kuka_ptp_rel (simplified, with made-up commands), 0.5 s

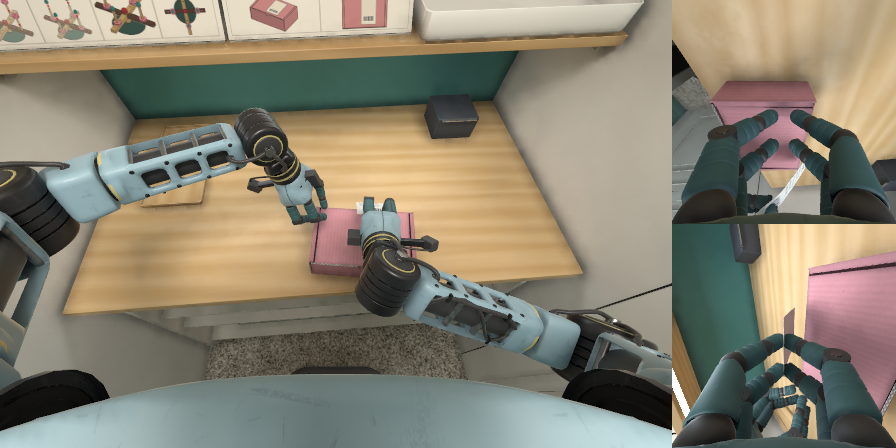R joints 19 30 -67 130 -24 -92 -109, 430 -79 161, 83 -6 -56, -56 4 -83, 0, tips 19 -6 131, 19 6 130, -19 5 130, -19 -6 130. L joints 68 35 -84 97 -101 69 57, 463 44 118, 1 -31 -95, 100 -6 3, 12, tips 19 14 131, 19 -14 131, -19 -13 131, -19 13 131. Torso joints 824. Base. Head 0 60. Camera 121 -1 647, 50 0 -86, 0 -100 0

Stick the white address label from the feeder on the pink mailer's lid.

R: PTP_REL {A1 -1.78, A2 0.36, A3 -1.94, A4 -0.62, A5 -2.20, A6 0.64, A7 1.91}
L: PTP_REL {A1 1.40, A2 -5.82, A3 -1.18, A4 -3.92, A5 -1.85, A6 2.10, A7 2.60}
L: GRIP(11.5)
